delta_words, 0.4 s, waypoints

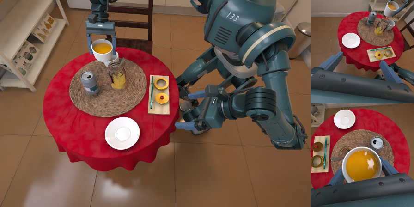R -204 518 583, -2 87 -50, -99 -10 -12, 87. L 125 459 262, -64 71 30, 42 0 91, 110. Base. Camera 706, 5 85 53, 100 -5 0

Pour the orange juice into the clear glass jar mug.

R right 6 down 2 near 4 tipaway 21 tipleft 26 close 12 L right 1 tipaway 0 B500500500
